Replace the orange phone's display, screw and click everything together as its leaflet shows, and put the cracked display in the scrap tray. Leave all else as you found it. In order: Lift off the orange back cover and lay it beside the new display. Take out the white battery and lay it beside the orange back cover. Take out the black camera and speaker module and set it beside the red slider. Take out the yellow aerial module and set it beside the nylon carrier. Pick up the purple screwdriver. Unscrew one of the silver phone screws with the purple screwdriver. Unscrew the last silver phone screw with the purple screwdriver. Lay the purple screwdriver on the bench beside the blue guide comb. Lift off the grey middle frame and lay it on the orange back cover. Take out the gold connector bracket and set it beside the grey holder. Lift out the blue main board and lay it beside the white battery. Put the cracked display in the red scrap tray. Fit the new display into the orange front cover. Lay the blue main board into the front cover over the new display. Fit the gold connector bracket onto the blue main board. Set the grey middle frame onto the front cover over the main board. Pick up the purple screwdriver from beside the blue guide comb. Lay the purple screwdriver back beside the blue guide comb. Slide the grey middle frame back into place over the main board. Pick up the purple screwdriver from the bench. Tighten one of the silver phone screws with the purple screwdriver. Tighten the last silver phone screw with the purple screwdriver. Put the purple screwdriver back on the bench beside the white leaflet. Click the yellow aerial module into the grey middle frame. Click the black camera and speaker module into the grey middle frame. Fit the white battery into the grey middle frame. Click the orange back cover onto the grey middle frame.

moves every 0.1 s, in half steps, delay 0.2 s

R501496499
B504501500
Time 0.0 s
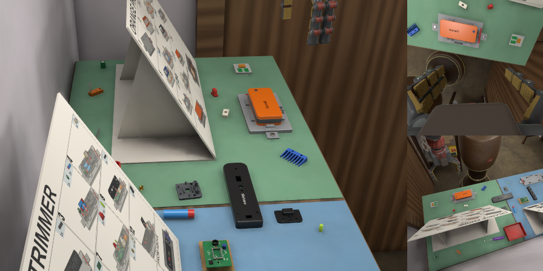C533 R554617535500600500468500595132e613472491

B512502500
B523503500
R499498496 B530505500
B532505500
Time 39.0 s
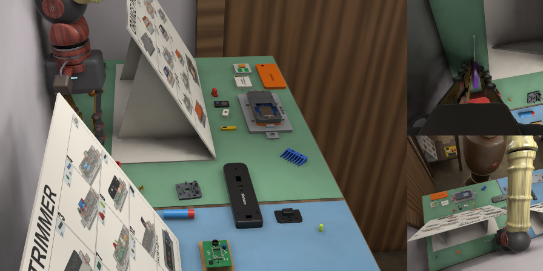C533 R452650475508600500600492499017e539533462

R504496499501500496495
hold
hold
hold
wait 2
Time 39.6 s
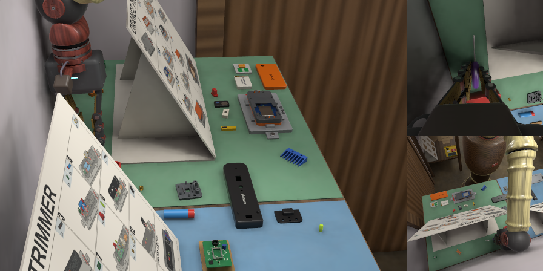C533 R452650475510600500600490499016e539534462

hold
R496452496
R499412487
R495398455500492508500
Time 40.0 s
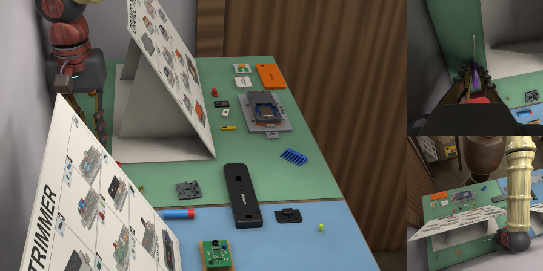C533 R454649475512599500599488499016e538535462

R514502497500500497500
hold
R509506497500500500500
hold
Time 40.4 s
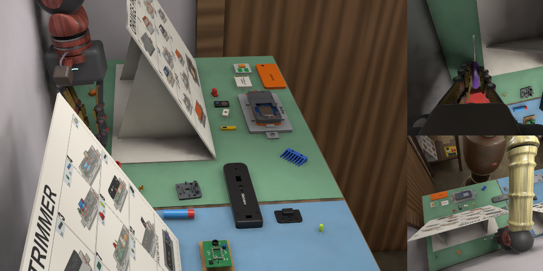C533 R454646475512599500599488499016e539533462

hold
R508492500500500506500
R510484499501500513500
R509458495500498517500
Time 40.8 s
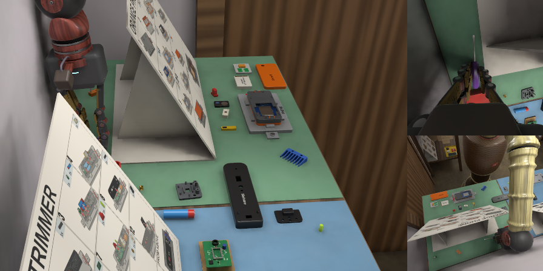C533 R454648474511599500599489499016e540530462

R507436482500494514500
R505438451500490508500
R509460420500486503500
R513482396500482500500
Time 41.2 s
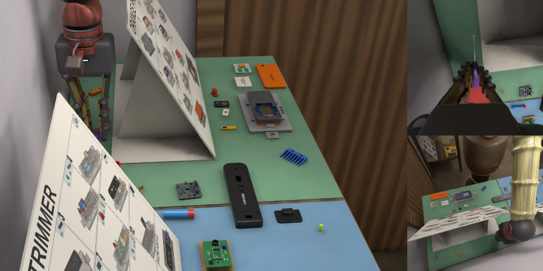C533 R455639472501600500600499502016e545519461

R522492390500476500500
R542494396499470501500
R567494414499464501500
R591492448497456500500
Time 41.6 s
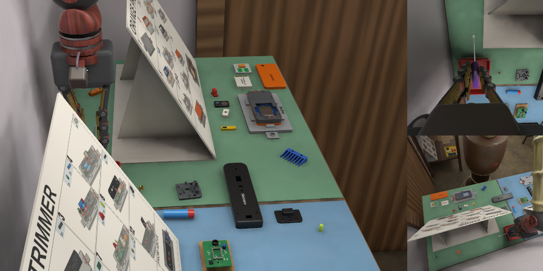C533 R459637449501600501598499519016e549511448

R609492481499450499500
R616494505499450499500
R617494512499452499500
R617496515500452497500
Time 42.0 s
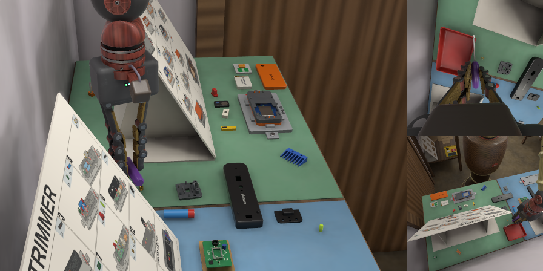C533 R479636443499600500587501550016e560497445

R617496515500452497500
R619496516500452497500
R617494518500452497500
R614494526500452497500
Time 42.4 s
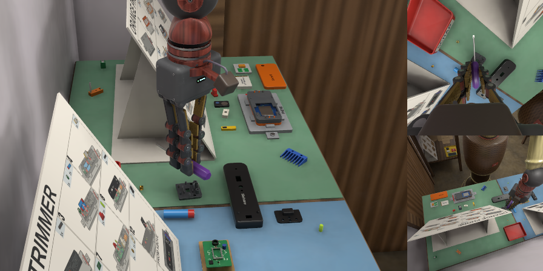C533 R503636445499600500565500576016e572487447

R610492539499452496500
R601490558493458484500
R588486579489468472500
R572486600489474463500
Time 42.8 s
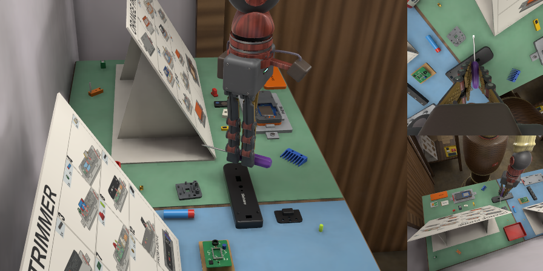C533 R525634453503600499537500593016e583479451

R563486614492476460500
R557484620494476459500
R560482620495476460500
R560482620498476460500
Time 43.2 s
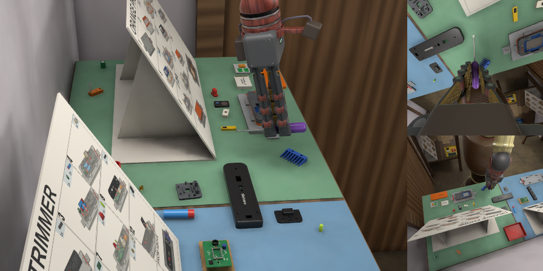C533 R539632474529596494519501598016e580482464

R560482620499476459500
R560482620502476459500
R557482620502476459500
R553492610504478463500
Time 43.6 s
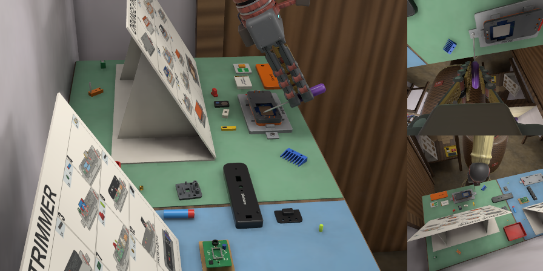C533 R551629499554584497503501600016e574489476

R545506593505480468500
R530532557505486479500
R512550524
R504540504
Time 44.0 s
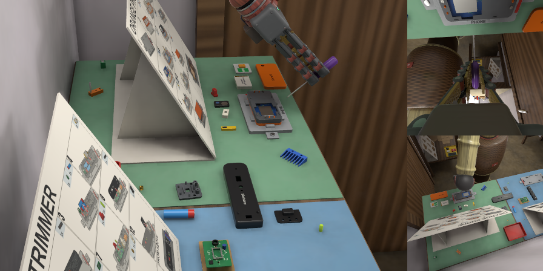C533 R560631517570571506490501600016e568498485

hold
R503498500
hold
hold
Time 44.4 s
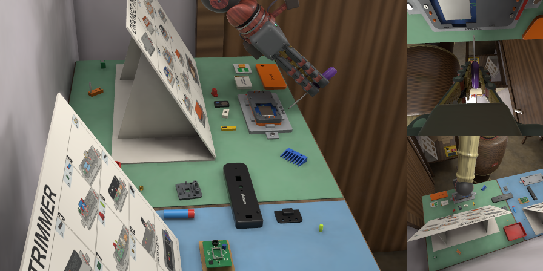C533 R560637518571570507489500599016e566502486

hold
R490506498
R482512498500500503500
R480506497500500514500
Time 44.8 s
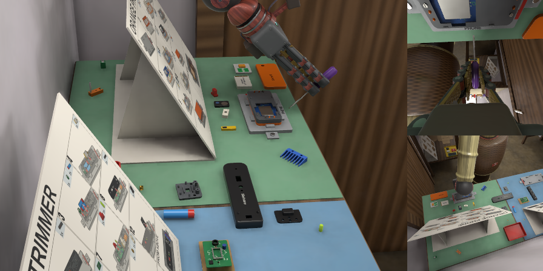C533 R559637518571570507490500599016e565503486

R486494497500500525500
R486484497498500535500
R484482498496500537500
R484482498495500535500
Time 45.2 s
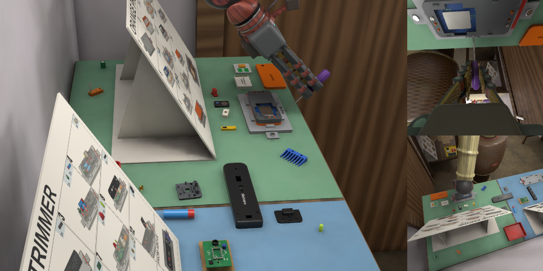C533 R556638517561579507489499599017e569498485

R484484498495500532500
R484486498495502532500
R484488498497502534500
R486490497497500534507
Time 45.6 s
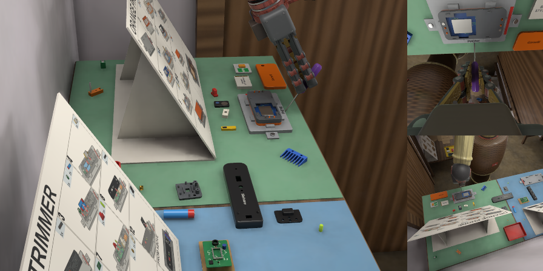C533 R553635517542591505490500599015e579488484

R486492497497500534500
R485494495495500532500
R485494495495500532500
R487496496495500532500
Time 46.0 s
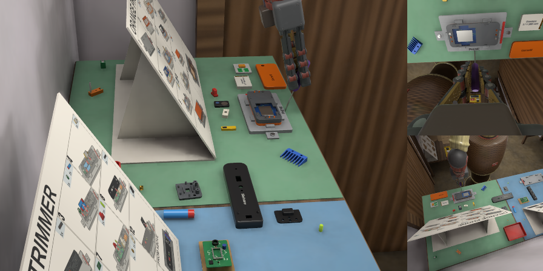C533 R550634517520598502490500599015e588481483

R489496497497500531500
R496496499498500521500
R499498499
hold
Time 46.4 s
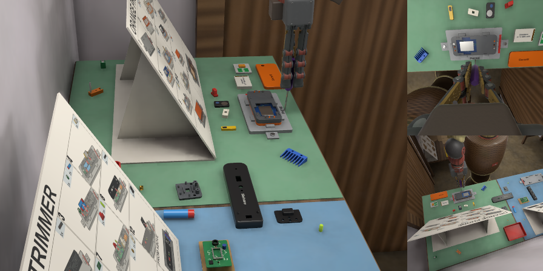C533 R547633516501600500490500599015e595478483

hold
R501498499500500500490
hold
hold
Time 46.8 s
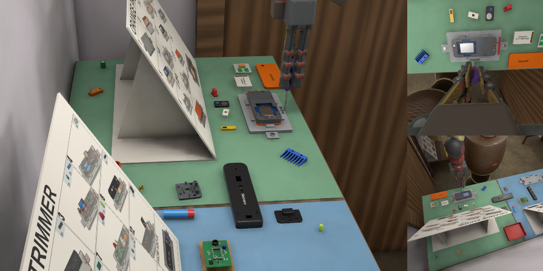C533 R547634516500600500490500599015e595478483

hold
hold
hold
hold
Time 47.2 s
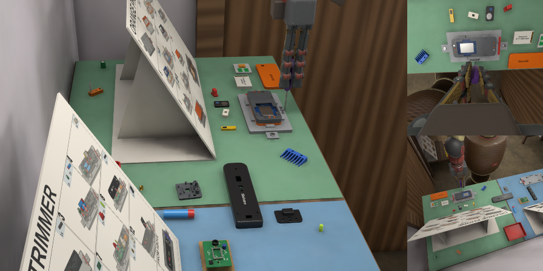C533 R547634516500600500490500599014e595478483

hold
R506476500
R506456497500504500500
R497442489500522500500
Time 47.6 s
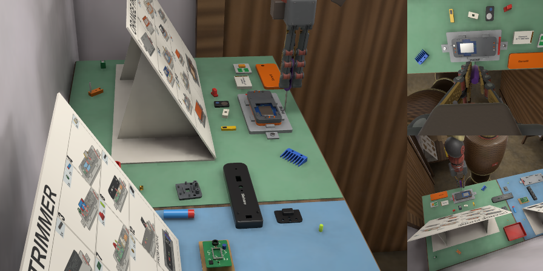C533 R547633516500600500490500599014e596477482

R486448477500544500500
R472468466500566500500
R465488458500582500500
R463498455500590500500
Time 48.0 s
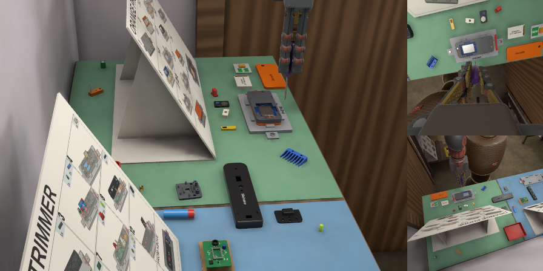C533 R545623513500600501517499599014e600472477

R464496457500588500500
R470498460499580501500
R477500467499566501500
R488506481499540501500
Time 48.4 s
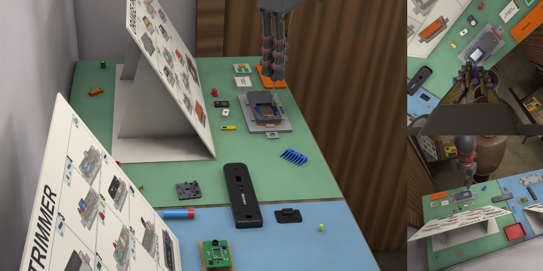C533 R537623504501600501570499571014e596473473

R496508493500516500500
R501506499
hold
hold
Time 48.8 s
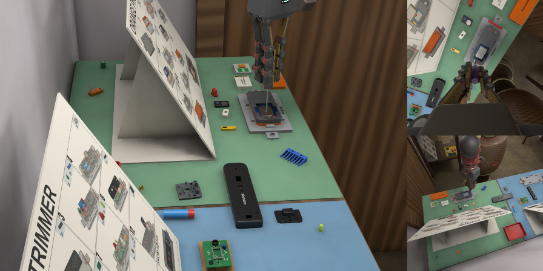C533 R535625502501600500582499557014e593474473

hold
hold
hold
R504496499
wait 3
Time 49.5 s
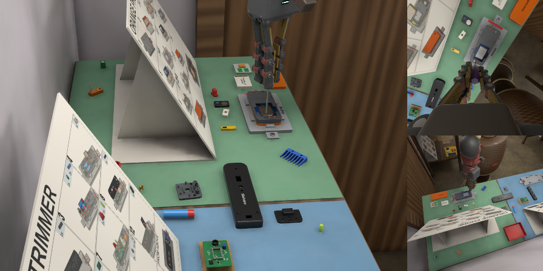C533 R535625501501600500582499558014e594474473

R503504497
R503508494
R503508494
R501504496500500503500
hold
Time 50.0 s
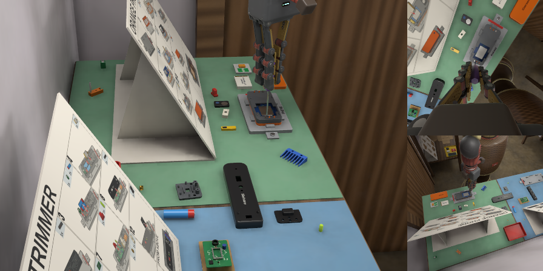C533 R535627501501600500582499558014e593475473

R504500499
hold
hold
R503500500
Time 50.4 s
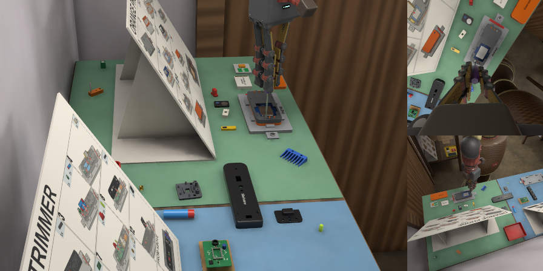C533 R535627501500600500582500558014e593475473

hold
R503500503
hold
R503500503
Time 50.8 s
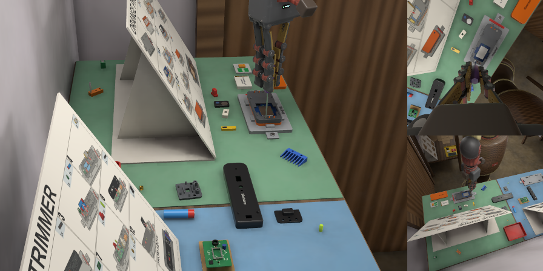C533 R535627501500600500582500558014e593475473

R503500503501500499500
hold
R503502500
hold
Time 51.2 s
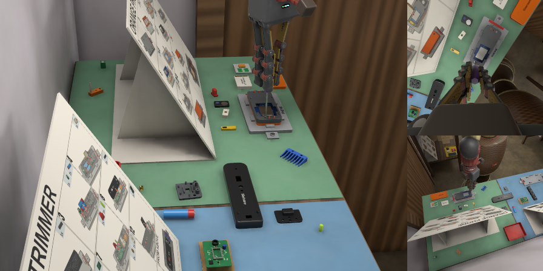C533 R535628502501600500582500558014e592476474

hold
R503492497
R503488497
R501488499
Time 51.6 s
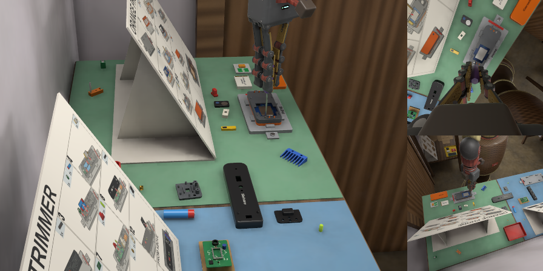C533 R535628502500600500582499558014e593475474

hold
hold
hold
R503496494
R504496490
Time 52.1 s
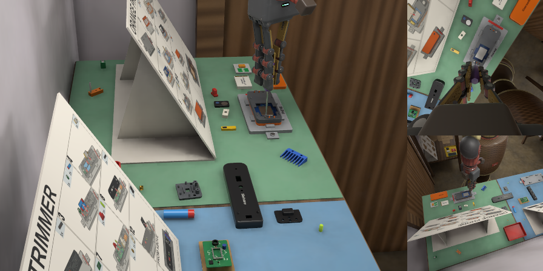C533 R535627502501600500582499558014e593475473

R504500490
R503502494499500501500
R503502500
hold
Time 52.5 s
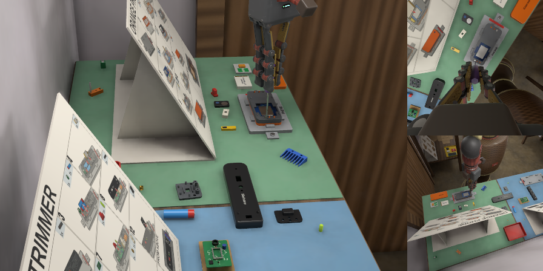C533 R535627500500600500582500558014e593475473

R503498503
R503498503
hold
R501500501
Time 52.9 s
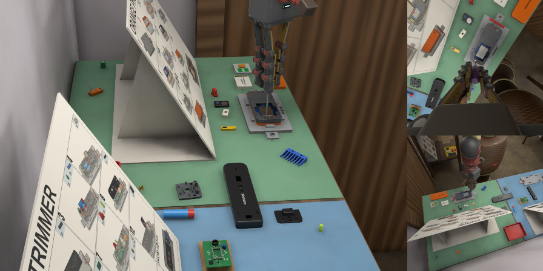C533 R535627501500600499582500558014e593475473

hold
R503500500
hold
hold
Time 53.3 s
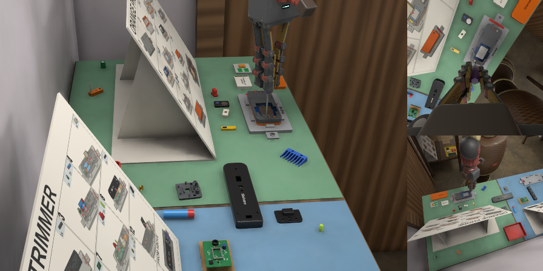C533 R535627501500600499582500558014e593475474

R503498497501462501500
R503498497501424501500
R503498497501402501500
R504498499500400500500
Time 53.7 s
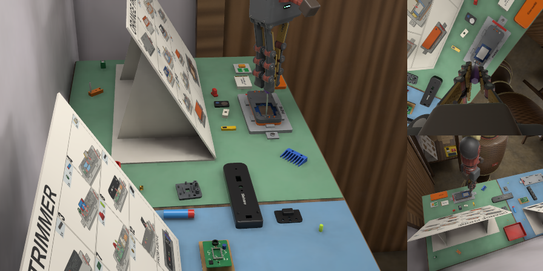C533 R535627501500600500565500576014e593475473

R503498500500400500500
R503498500500402500500
R503498500500402500500
R503498500500402500500
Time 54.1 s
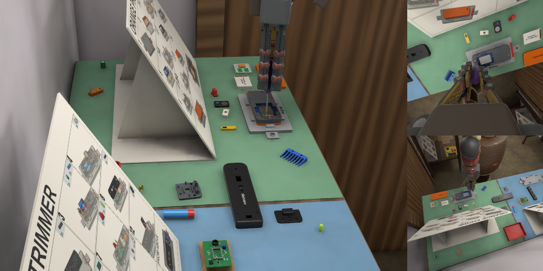C533 R535627501500600500501500600014e593475473

R503498500500402500500
R503496500500410500500
R501490499499458499500
R501484499500516500500
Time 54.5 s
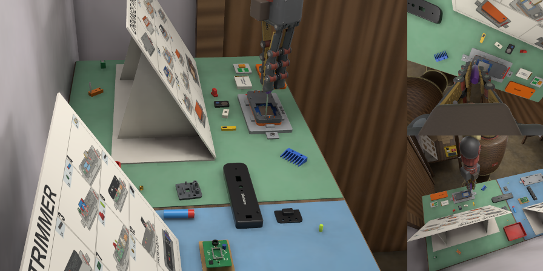C533 R535627502500600500438499579014e593475473

R501484499500572500500
R503490497500608500500
R503496497500624500500
R503500497500626500500
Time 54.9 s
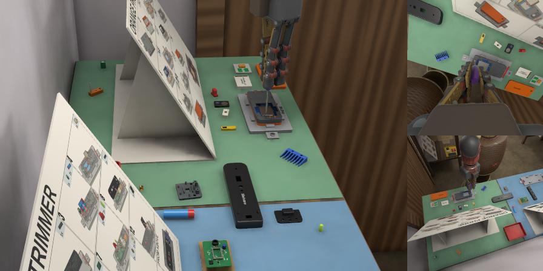C533 R535625501500600500472500596014e594474473

R503500497500626500500
R501498499500628500500
R501496499500628500500
R501498499500628500500
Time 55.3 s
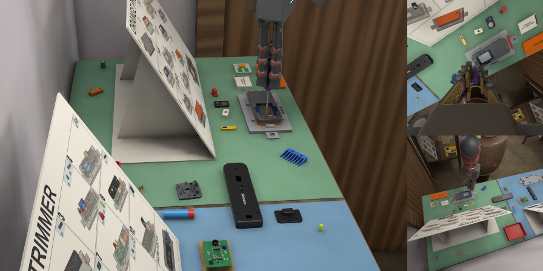C533 R535626501500600500557500582014e594475473

R501498499500628500500
R500498497500628500500
R500498497503626500500
R501498499503626500500
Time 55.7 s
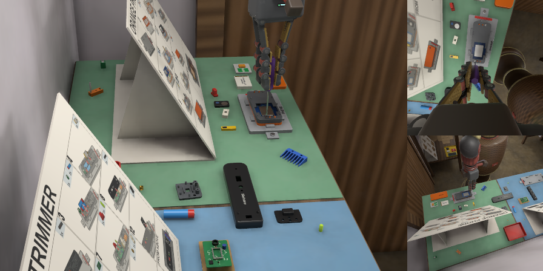C533 R535626501500600499600500506014e594475473

R501498499500628500500
R501498499500620500500
R501500499500578500500
R501502499501532501500
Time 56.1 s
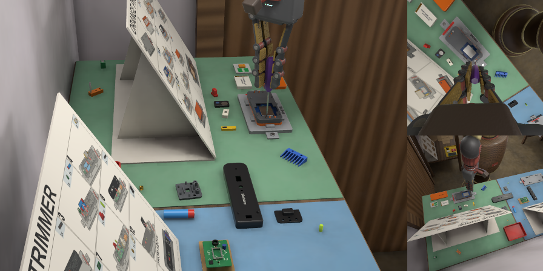C533 R535626501500600500575500434014e593475473

R501500499
R500498500
R499498499
R499498499
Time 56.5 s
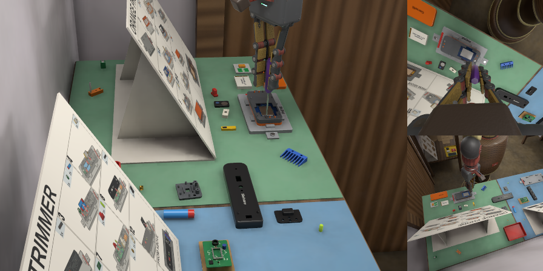C533 R534627501500600500558500418014e593475473

R499498499500500500500
hold
R499498499
R500500497
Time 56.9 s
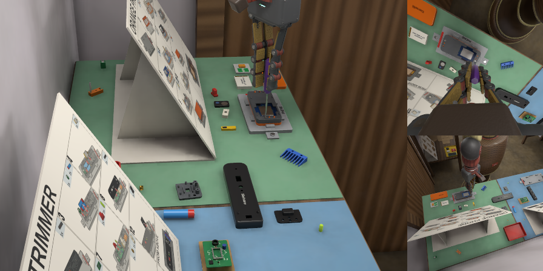C533 R534627501501600500558500418014e592476473

hold
hold
R504498499499454501500
R508498500499408501500
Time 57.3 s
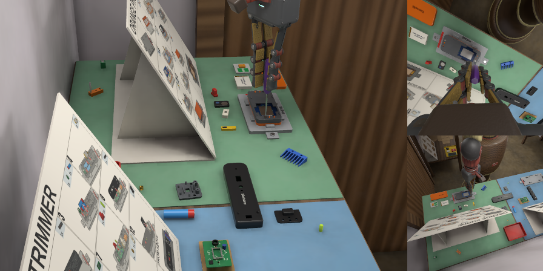C533 R534627501501600501558500418014e592476473

R508498500497384503500
R507498499499382501500
R506498500500382500500
R504498499500382500500
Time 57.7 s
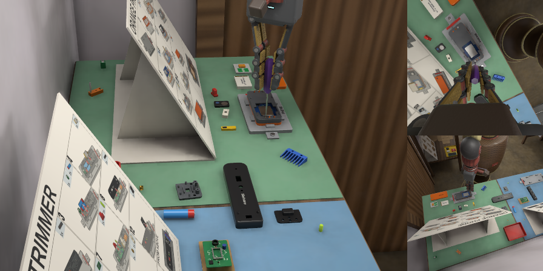C533 R535627501500600500597500476014e593476473

R503498500500382500500
R503498500500382500500
R503498500500382500500
R503498500500382503500
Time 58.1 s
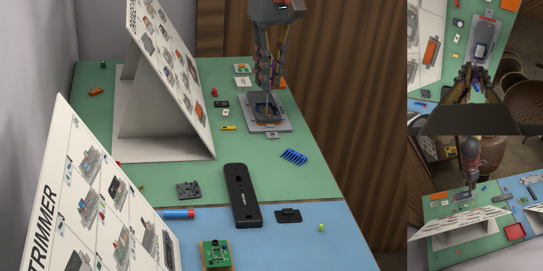C533 R535627501500600500583500555014e593476473

R503498500500382503500
R503498500499382501500
R501498499500382500500
R501498499500384500500
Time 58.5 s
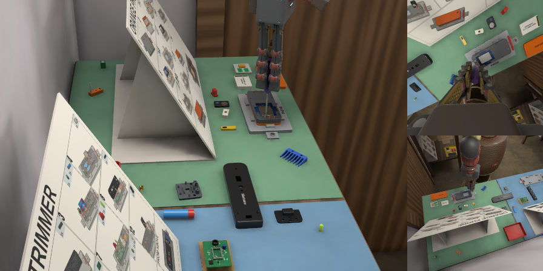C533 R535627501500600500516500599014e593476473

R501498499500384500500
R501496499499392501500
R501490499499446501500
R503484500499510501500
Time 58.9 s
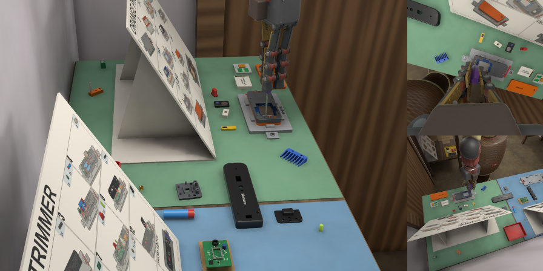C533 R535627501501600500447500585014e593476473

R504484499501572501500
R506492497500608500500
R503498497500624500500
R500498497500626500500
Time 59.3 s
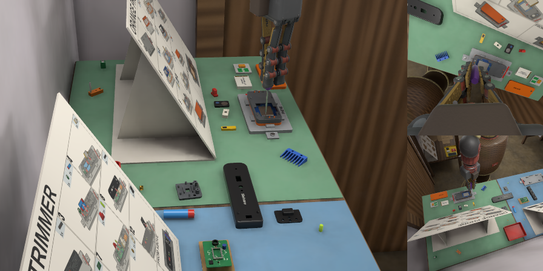C533 R535625501500600500472500596014e595475473

R500498497500626500500
R503498497500628500500
R503498497500628500500
R503498497500628500500
